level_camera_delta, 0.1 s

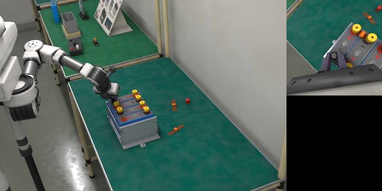R -231 1009 1470, 16 85 50, 95 0 -32, 21. Base. Camera 1160, -5 57 82, 100 8 0

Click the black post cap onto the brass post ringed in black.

R501508502500500500479 B500500500
